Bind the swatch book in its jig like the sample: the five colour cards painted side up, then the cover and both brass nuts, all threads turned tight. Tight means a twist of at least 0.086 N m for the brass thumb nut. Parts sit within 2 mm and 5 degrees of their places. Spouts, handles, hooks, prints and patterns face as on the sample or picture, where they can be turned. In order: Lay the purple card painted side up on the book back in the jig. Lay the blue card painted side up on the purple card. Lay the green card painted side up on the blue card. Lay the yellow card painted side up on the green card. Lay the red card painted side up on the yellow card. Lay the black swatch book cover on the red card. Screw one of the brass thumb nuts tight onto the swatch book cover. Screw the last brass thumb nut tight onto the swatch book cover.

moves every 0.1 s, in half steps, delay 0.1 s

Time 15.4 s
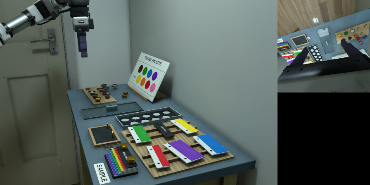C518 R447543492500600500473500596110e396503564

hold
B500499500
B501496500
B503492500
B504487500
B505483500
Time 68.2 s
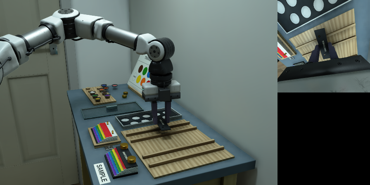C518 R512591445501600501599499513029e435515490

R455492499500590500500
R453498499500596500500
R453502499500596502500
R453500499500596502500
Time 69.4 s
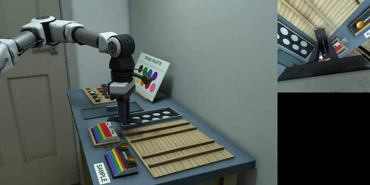C518 R483588445501600499464500407029e412522500

R456504501500592502500
R460506500500582502500
R469510499500564500500
R480510499500542500500
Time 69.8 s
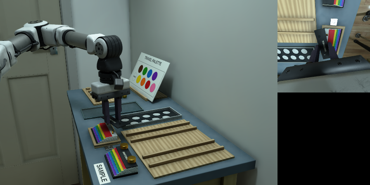C518 R473589444500600499411500455029e403526503

R490508500500522500500
R496504501500510500500
hold
hold
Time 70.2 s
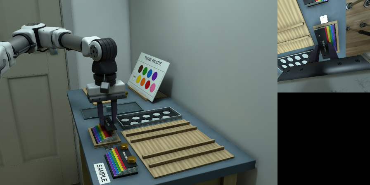C518 R471591444500600499405500469029e402527503

hold
R500502500
R500506500
R500508500
R500508498
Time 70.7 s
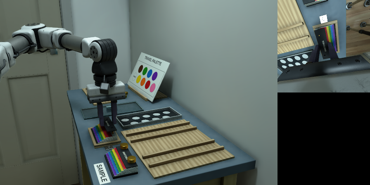C518 R471592444500600499405500469029e402527503

R500508498
R500508500
R500508500
R500510500
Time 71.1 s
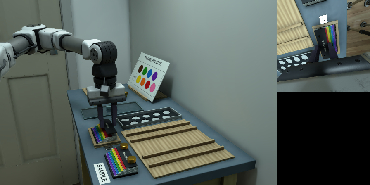C518 R471593444500600499405500469029e402528503

R500510500
R500508500
R500506500
hold
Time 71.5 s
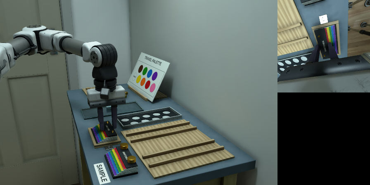C518 R471595444500600499405500469029e402529503

hold
hold
R500500502500500500510
R500500500500500500506
R500500500
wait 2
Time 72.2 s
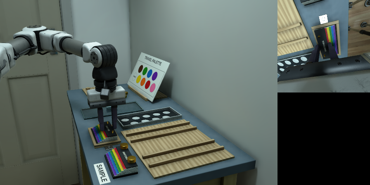C518 R471595444500600499405500469039e402529503

hold
R500496500
R500488500
R501480506500496500500
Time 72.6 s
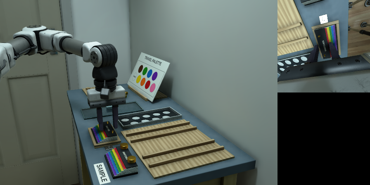C518 R471595444500600499405500469035e402529503

R501470516500488500500
R503468534500476500500
R507474556500462500500
R508484578500448500500
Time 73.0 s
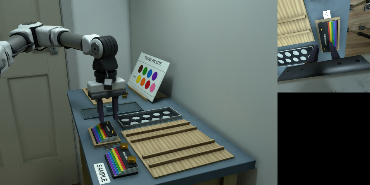C518 R472588451500600499412500453035e397525503

R508494592500436500500
R510500600500430500500
R512500601500430500500e469502499
R512500601500432500500e477500497
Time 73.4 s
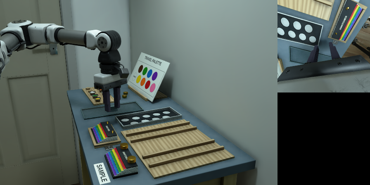C518 R474587472500600499445499417035e388524503

R510500602500432500500e484502499
R510498602502430500500
R512500601502430500500
R512500601500430500500
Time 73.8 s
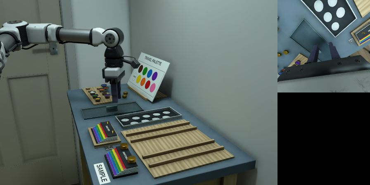C518 R476587494501600499494499400035e386524503

R512500601500430500500
R510500602502432502500
R512498599502432500500
R511500597500432500500
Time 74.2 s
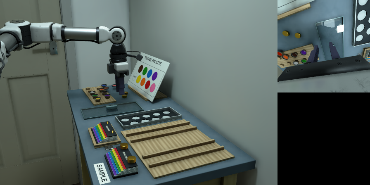C518 R478588513500600499538499408035e387524503

R511506597500434500500
R509512586502442500500
R508516566502454500500
R507516543502470500500
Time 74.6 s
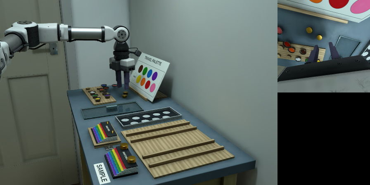C518 R479590534500600499578500437035e395525503

R503514522502484500500
R501508508
R500504502500500500500
hold
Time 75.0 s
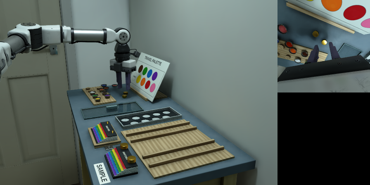C518 R480592537500600500582500443035e396527503

hold
hold
R502512500
R504524499
R502530500
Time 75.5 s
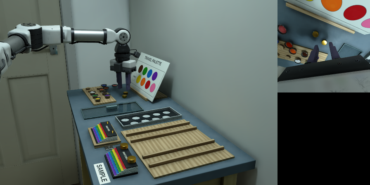C518 R480593537500600500582500443035e396527503

R500530500
R500530498
R500526500
R500516500
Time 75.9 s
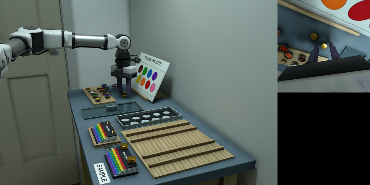C518 R480599537500600500582500443035e397530504

hold
hold
hold
R500500500500500500481
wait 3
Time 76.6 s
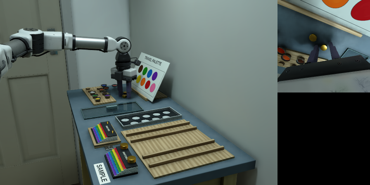C518 R480601537500600500582500443035e397531504

hold
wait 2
R500500500500500500492
R500492500
R500480500
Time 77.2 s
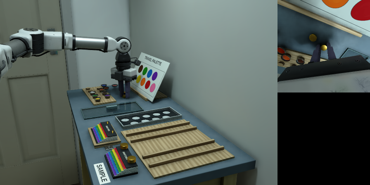C518 R480601537500600500582500443021e397531504

R499464496500498500500
R498448490500496500500
R496444474500490500500
R493454453500480500500
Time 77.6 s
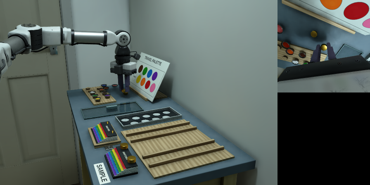C518 R480592535500600500583500445021e396527503

R489472429500470500500
R488490409498462500500e467484497
R486498397498456500500
R485502393498454500500
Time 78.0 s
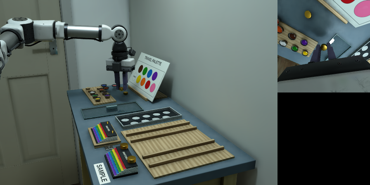C518 R478587519501600500594500466021e390522503

R483500393498454500500
R485500393498454500500
R485502393498454502500
R485502391498454502500
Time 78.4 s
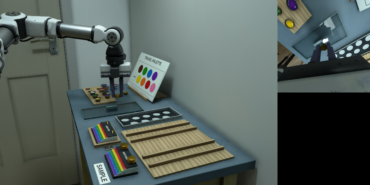C518 R474587493500600500600500504021e385515501

R485500391498456500500e507480495
R485500393498456500500e512482496
R486502395498454500500e521480495
R488506397500454500500e529478493
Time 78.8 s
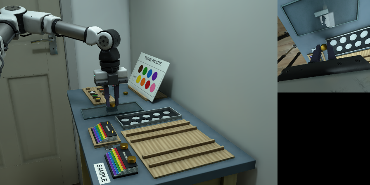C518 R471588470500600500593500536021e388510500

R488510409500462500500
R489512429498470500500
R493512455498478500500
R498510476
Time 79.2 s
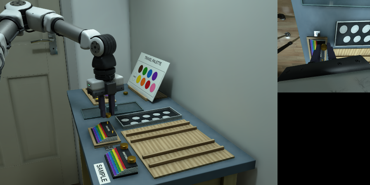C518 R469590454500600500582500557021e394507499

R501506492500496500500
hold
hold
R500500500
hold
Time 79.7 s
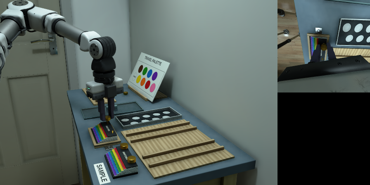C518 R469591453500600500581500558021e395507499

hold
R500504502
R500508502
R500510502
R500510500
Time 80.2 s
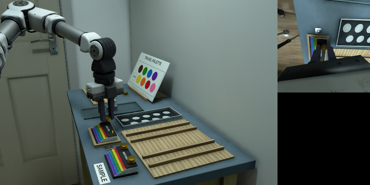C518 R469592453500600500581500558021e395508499

R500512500
R500514500
R500500500
hold
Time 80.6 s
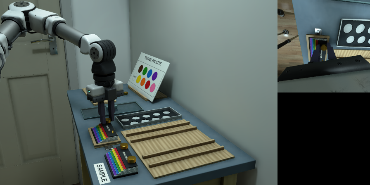C518 R469593454500600500581500558022e395508499

R500494500
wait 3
R500498500
R500496498
R500498498
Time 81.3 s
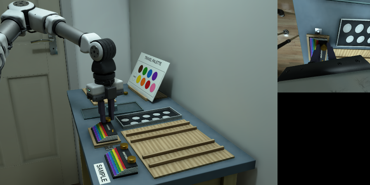C518 R469592454500600500581500558021e395508499

R498504500
R500508500
R500508500
R500506500
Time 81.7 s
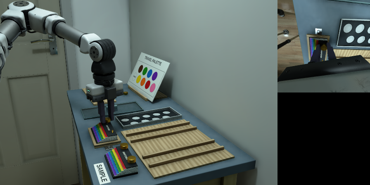C518 R469593453500600500581500558021e395508499

hold
hold
R500502500500520500500
R500502500500558500500
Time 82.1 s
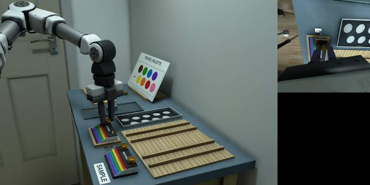C518 R469593453500600500582500557021e395508499

R500504500500584500500
R500502500500592500500
R498502500500594500500
R498502498500596500500
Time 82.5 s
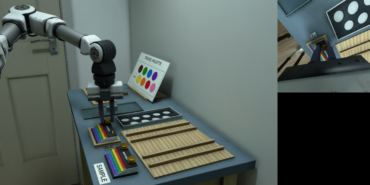C518 R469593454500600500600500501021e395511500

R498504498500594500500
R500504500500594500500
R498502500500594500500
R498502500500594500500
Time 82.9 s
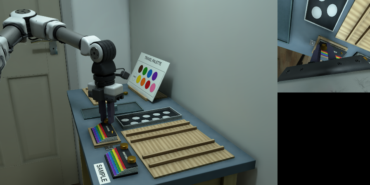C518 R469593453500600500572499430021e395516501

R498502500502594500500
R498502500502594500500
R498502500500592502500
R496504501500592502500
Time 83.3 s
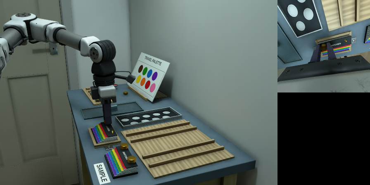C518 R469593453501600500519500402021e394518502

R496504501500594502500
R496502503500594500500
R496502503502594500500
R496504503502594502500
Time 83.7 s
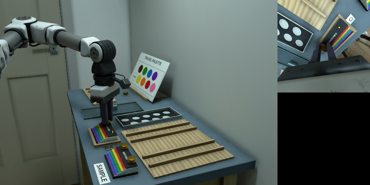C518 R469593453501600499453500412021e394521502

R498504502502594502500
R498502502502594502500
R498502502500594500500
R499502504500592500500
